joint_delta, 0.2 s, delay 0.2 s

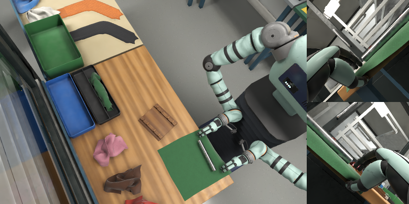R joints 38 28 -98 98 -15 -118 155, 391 -77 799, 77 -1 -64, 64 -1 77, 37, tips 13 13 105, 18 63 105, 3 63 105. L joints 22 35 -80 101 -39 -94 138, 392 112 797, 76 -1 -65, -65 1 -76, 28, tips 13 -20 104, 18 -59 105, 4 -62 104. Torso joints 292. Base. Camera 855 40 1938, -27 -31 -91, -86 50 8

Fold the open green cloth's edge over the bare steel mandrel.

R494503501513497492495487t500508500i500494500m500495500 L495503501510497496496494t500495499i500501500m500503500 B500500500
